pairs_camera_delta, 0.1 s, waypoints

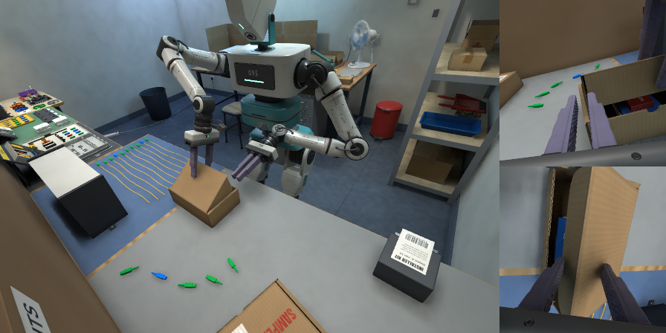R -191 22 889, -12 92 37, -63 21 -75, 57. L -45 35 844, -64 67 -38, -70 -31 64, 16. Base. Camera 660, -11 -79 -60

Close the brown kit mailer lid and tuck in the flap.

R: position x=+5 y=+14 z=+14 rotation rx=-0.6 ry=-0.1 rz=-0.1 grip=+6 | L: position x=-1 y=+1 z=-1 rotation rx=+0.1 ry=-0.5 rz=-0.1 | base forward=+0 left=+0 turn_left=+0.0
